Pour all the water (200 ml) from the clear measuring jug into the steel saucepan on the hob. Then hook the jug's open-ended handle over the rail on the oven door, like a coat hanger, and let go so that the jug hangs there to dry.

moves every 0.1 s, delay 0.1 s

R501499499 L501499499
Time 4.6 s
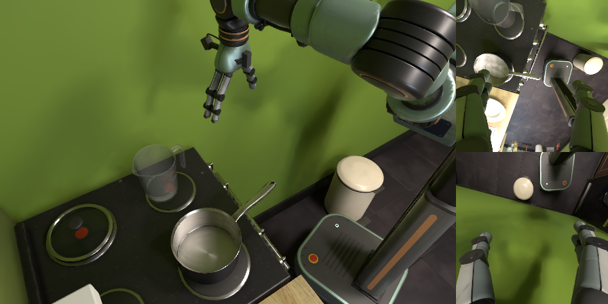C548 R645605525500600500435500424126t500425646i512574647m488574647e717538492 L504617395500600500565500576126t500575645i512426647m488426647e556551335

Lt500502499i500498499m500498499
Lt500510494i500490495m500490495
R502500500 Lt500519488i500480489m500480489
L502499500t500523483i500476484m500476484
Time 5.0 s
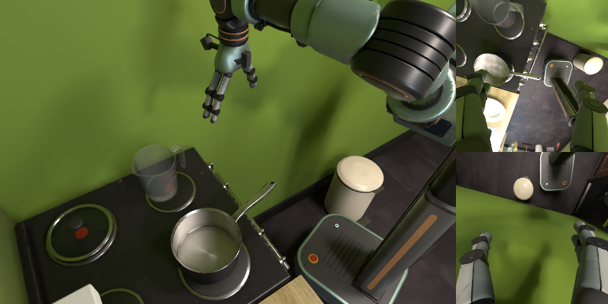C548 R645605525500600500435500424126t500425646i512574647m488574647e717538492 L504617395500600500565500576126t500584640i512417642m488417642e556551335

Lt500518485i500481486m500481486
hold
R501499499
hold
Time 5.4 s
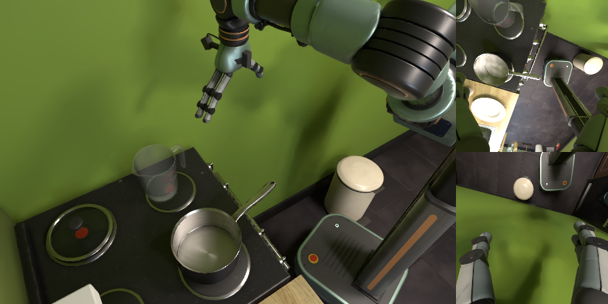C548 R645605525500600500435500424126t500425646i512574647m488574647e717538492 L504617395500600500565500576126t500602626i512400630m488400630e556551335

hold
R501497500 L501497499
R502492500e500493500 L501492500e500492500
R502484500e500485501 L501484500e500484500
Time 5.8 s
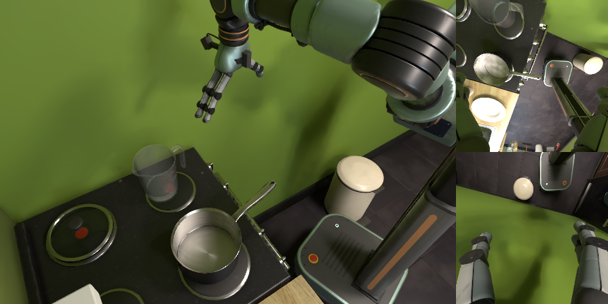C548 R645604525500600500435500424126t500425646i512574647m488574647e717537492 L504616395500600500565500576126t500602626i512400630m488400630e556550336

R501477500e500478500 L501477499e500478501
R501473499e498476497 L502472499e502475502
R501474499e499476497 L502473499e502475502
R501477499e500478500 L501476499e500477501
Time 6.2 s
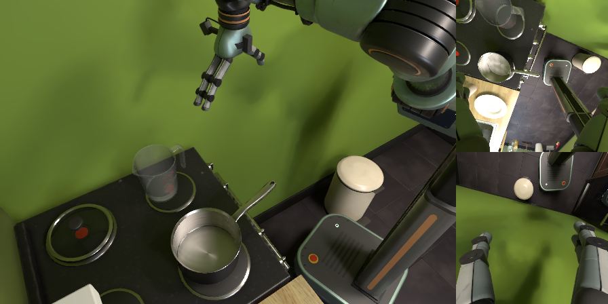C548 R645594525500600500435500424126t500425646i512574647m488574647e717527491 L504606395500600500565500576126t500602626i512400630m488400630e557540336

R501478499e500478501 L501477500e500478500
R501478500e500478501 L501478500e500478500
R502477500e500478500 L501478500e500478500
R502478499e500478500 L501478499e500478500
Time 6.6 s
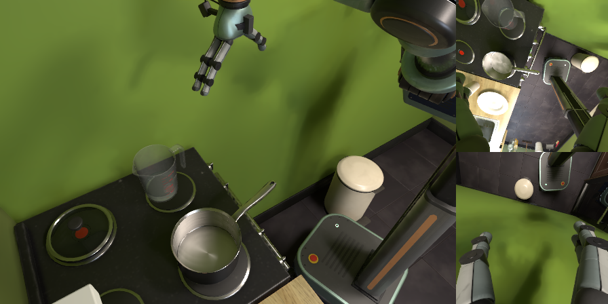C548 R645585525500600500435500424126t500425646i512574647m488574647e717518491 L504597395500600500565500576126t500602626i512400630m488400630e556531336

R501478499e500478500 L501477499e500478500
R501479499e500478501 L502478499e500479500
R501481500e501480503 L502481500e498480499
R502488500e502484505 L501487500e497485499
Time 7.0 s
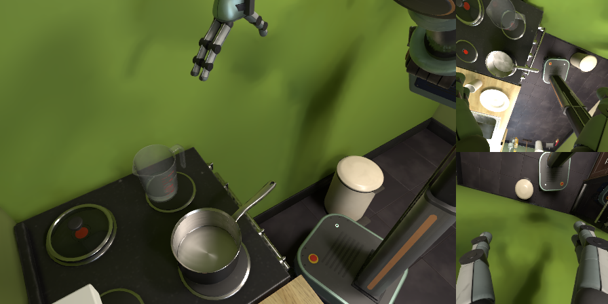C548 R645576525500600500435500424126t500425646i512574647m488574647e717509491 L504588395500600500565500576126t500602626i512400630m488400630e556523336

R502495500
hold
R501499499
hold
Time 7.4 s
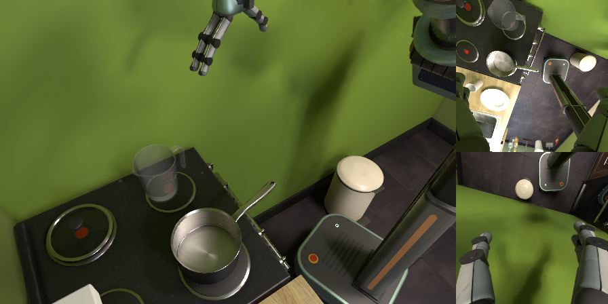C548 R645575525500600500435500424126t500425646i512574647m488574647e717508492 L504587396500600500565500576126t500602626i512400630m488400630e556521336

hold
L502506505503496499500t500493506i500508504m500508504
L502513513507492497500i500502501m500502501
L502522522512486494500t500495504i500504503m500504503
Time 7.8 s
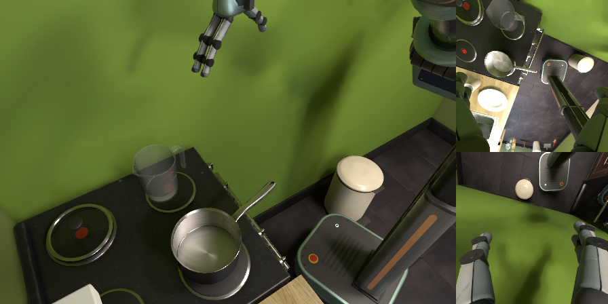C548 R645575525500600500435500424126t500425646i512574647m488574647e717508492 L504590398502600504561496579126t500597630i512405633m488405633e554522335

L501528529515481492500t500498502i500504502m500504502
L502531533517476490500t500496503i500505503m500505503
L502531535518473488500i500504502m500504502
L503528534518471486500t500496503i500503502m500503502
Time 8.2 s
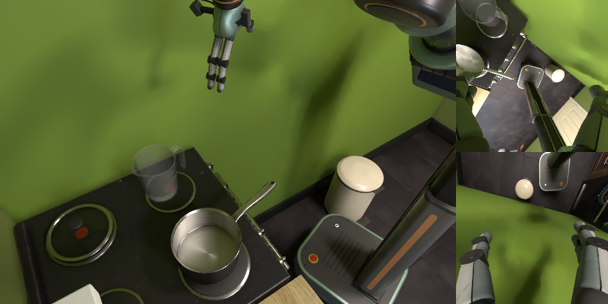C548 R645575525500600500435500424126t500425646i512574647m488574647e717507492 L504602412510595529531469590126t500593633i512409635m488409635e547531334

L502523531517471485500t500497503
L501521529516471484500t500500501i500502501m500502501
L499518526515471483500t500492505i500509505m500509505
L497515523514471483500t500498501i500502501m500502501
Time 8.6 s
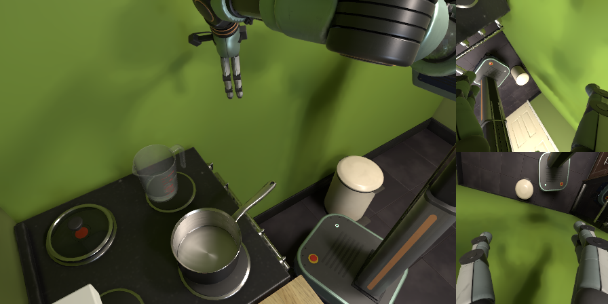C548 R645575525500600500435500424126t500425646i512574647m488574647e717508492 L504611425513583554485448584126t500590636i512412637m488412637e542541332

L495513522514471482500i500499500m500499500
L492511518514472482500t500503499i500496498m500496498
L490509515513472481500
L488508513513472481500
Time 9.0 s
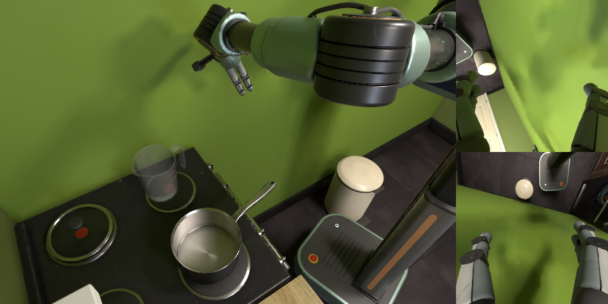C548 R645575525500600500435500424126t500425646i512574647m488574647e717508492 L501616432509570571445443562126t500590636i512412637m488412637e540550329

L486507511512472480500
L484506508513472480500
L482504505513472480500
L480504502514472480500
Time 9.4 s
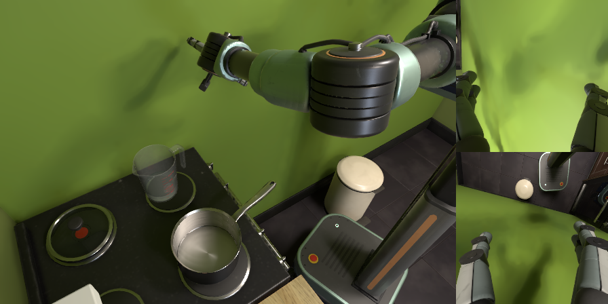C548 R645575525500600500435500424126t500425646i512574647m488574647e717508492 L493619437493553585411459518126t500590636i512411637m488411637e540563325

L479503499513474480500e504528491
L480503497512476482500e507531491
L482502496511478484500e505526494
L481501495512479484500e504514496
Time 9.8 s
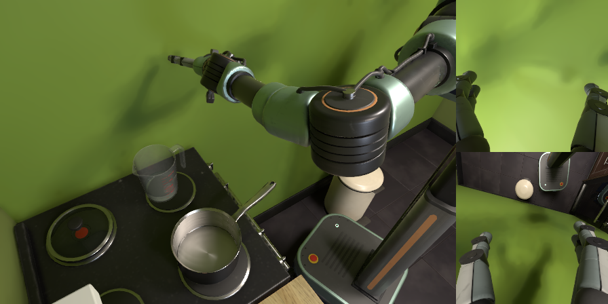C548 R645575525500600500435500424126t500425646i512574647m488574647e717508492 L484620436475542587403484480126t500590636i512411637m488411637e542574322

L478502492514477482500
L475503489515475481500
L474503485516474481500
L475503483516475482500
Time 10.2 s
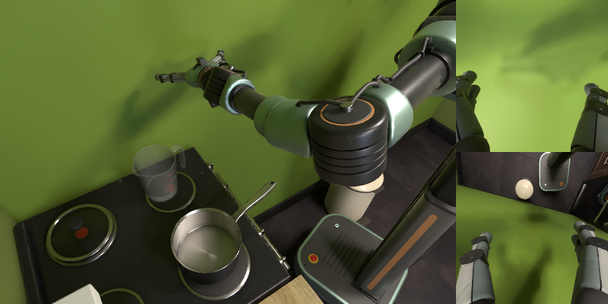C548 R645575525500600500435500424126t500425646i512574647m488574647e717508492 L473621432456533584415515449126t500590636i512411637m488411637e542576322

L475503480518474482500e500499500
L476502477519474482500
L477501476519475483500e503509498
L477503474520475483500e507523495
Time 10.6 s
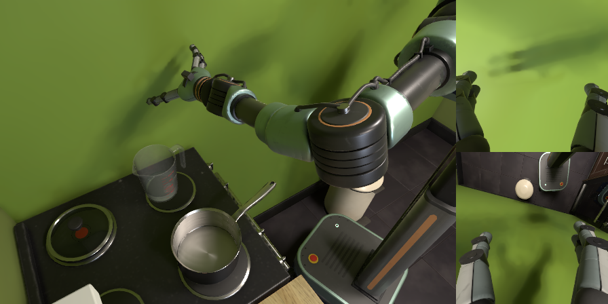C548 R645575525500600500435500424126t500425646i512574647m488574647e717507492 L462623423435526571445549432126t500590636i512411637m488411637e543578321

L478505473521475483500e509529495
L480505473521475484500
L481505472521475485500
L483506471522476485500
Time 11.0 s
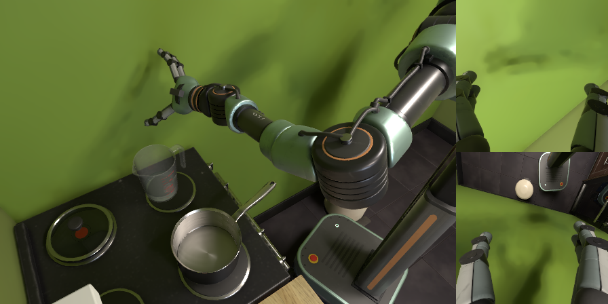C548 R645575525500600500435500424126t500425646i512574647m488574647e717508492 L452625412419525553484578439126t500590636i512411637m488411637e547590320

L484507471523475486500
L486508472523476487500
L489509473524476487500
L491509473524476488500
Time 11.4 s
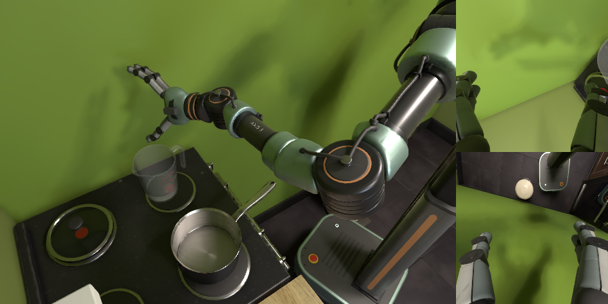C548 R645575525500600500435500424126t500425646i512574647m488574647e717508492 L446629400409528532518593469126t500590636i512411637m488411637e549598321

L493510475525475488500
L494511477525475488500
L497512479525476489500
L499513481524476489500
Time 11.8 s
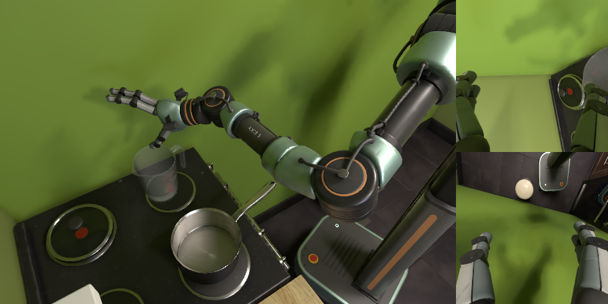C548 R645575525500600500435500424126t500425646i512574647m488574647e717508492 L443634390407536511537592512126t500590636i512411637m488411637e550607324

L501514483525475489500
L503514487525475489500
L506514491524476490500
L507514494524476490500
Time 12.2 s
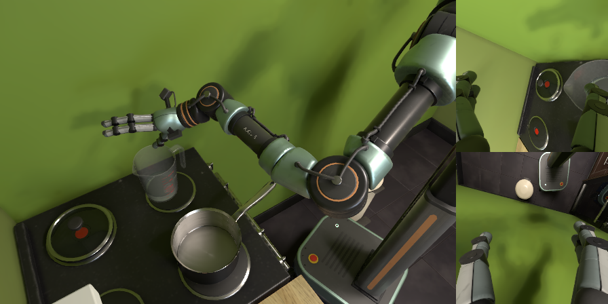C548 R645575525500600500435500424126t500425646i512574647m488574647e717508492 L443640384412548496539576551126t500590636i512411637m488411637e550613329

L509515498524475489500
L511515502525475488500
L514514507524475488500
L516512511524475488500
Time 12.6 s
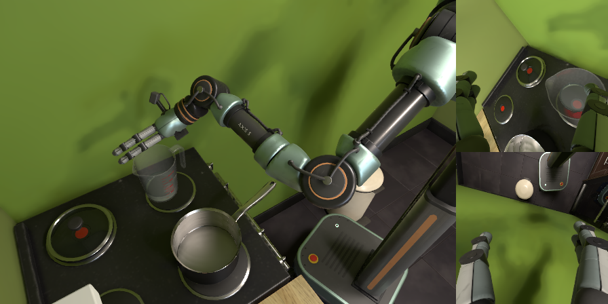C548 R645575525500600500435500424126t500425646i512574647m488574647e717508492 L447648384426566486522543588126t500590636i512411637m488411637e548621339

L518511517523474487500
L519508520522476487500
L519505523520478487500
L519503522517480488500
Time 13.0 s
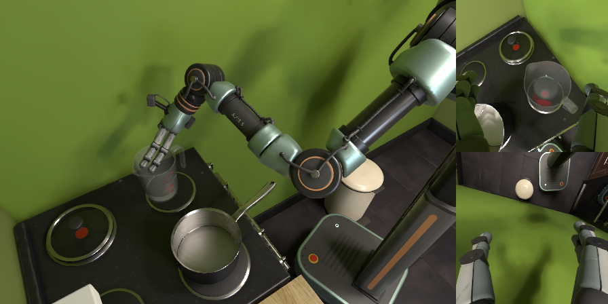C548 R645575525500600500435500424126t500425646i512574647m488574647e717508492 L455653392445582487494511599126t500590636i512411637m488411637e546626350

L515501518512485490500
L511500513508490493500
L506499506504496497500
hold
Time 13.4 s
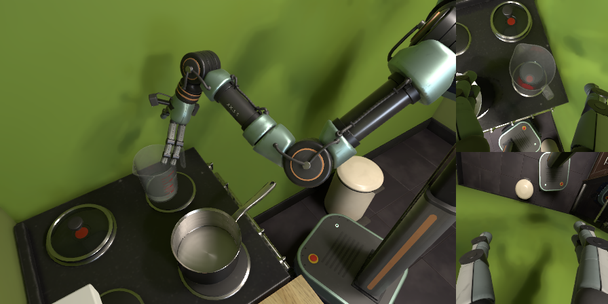C548 R645575525500600500435500424126t500425646i512574647m488574647e717508492 L459653398455589490479500598126t500590636i512411637m488411637e544627356

L502499499500500500500
hold
L501499499
hold
hold
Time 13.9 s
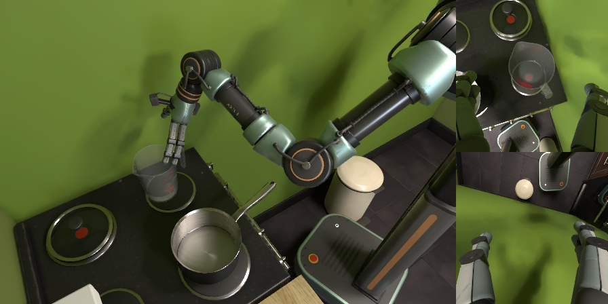C548 R645575525500600500435500424126t500425646i512574647m488574647e717508492 L460653398455589490479500598126t500590636i512411637m488411637e544627356

L502498499
hold
hold
L501499499
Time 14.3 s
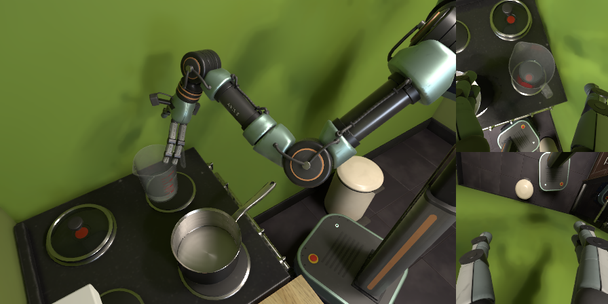C548 R645575525500600500435500424126t500425646i512574647m488574647e717508492 L460653398455589490479500598126t500590636i512411637m488411637e544627356

hold
hold
L499503499
L497509499
L494518499
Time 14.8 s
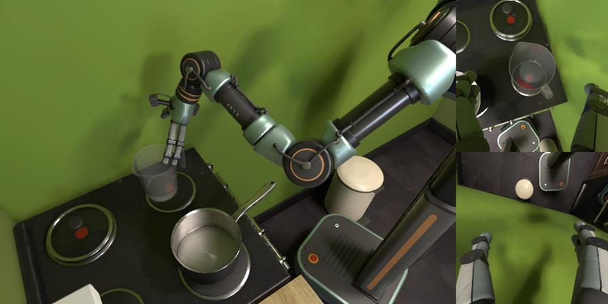C548 R645575525500600500435500424126t500425646i512574647m488574647e717508492 L459655398455589490479500598126t500590636i512411637m488411637e544627356

L490526498
L488530497
L487530497
L488528497
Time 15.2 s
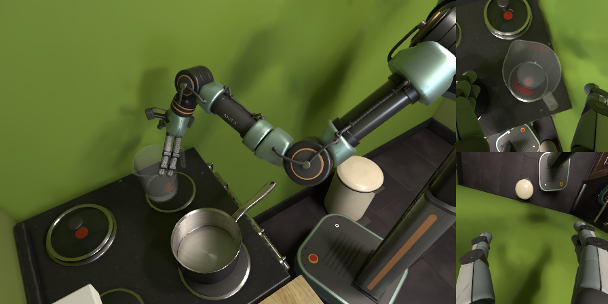C548 R645575525500600500435500424126t500425646i512574647m488574647e717508492 L454667397456589490479500598126t500590636i512411637m488411637e545630360

L490524498
L492519498
L493514498
L496509498
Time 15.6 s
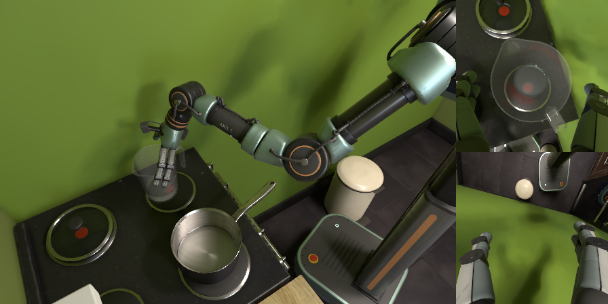C548 R645575525500600500435500424126t500425646i512574647m488574647e717508492 L450676396455589490479500598126t500590636i512411637m488411637e545631363

L499503499
hold
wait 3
Lt500491505i500505503m500505503
hold
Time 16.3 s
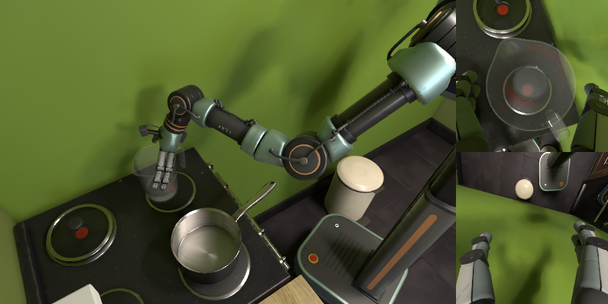C548 R645575525500600500435500424126t500425646i512574647m488574647e717508492 L449677396455589490479500598126t500590636i512411637m488411637e545631364

Li500504503m500504503
Li500503503m500503503
Lt500498502i500503503m500503503
Li500505503m500505503
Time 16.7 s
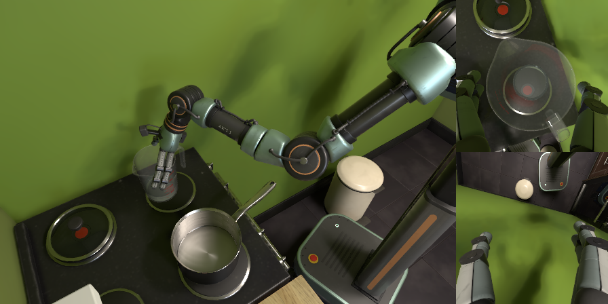C548 R645575525500600500435500424126t500425646i512574647m488574647e717508492 L449677396455589490479500598126t500582641i512416641m488416641e545631364

Lt500504498i500507504m500507504
Li500507503m500507503
Li500505503m500505503
Li500504502m500504502
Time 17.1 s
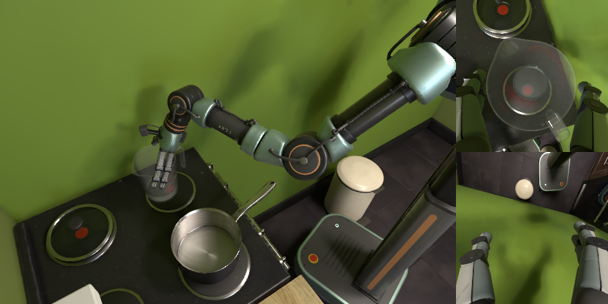C548 R645575525500600500435500424126t500425646i512574647m488574647e717508492 L449677396455589490479500598126t500585640i512423645m488423645e545631364

Li500503502m500503502
Li500504501m500504501
Li500504501m500504501
Li500505500m500505500
Li500504500m500504500
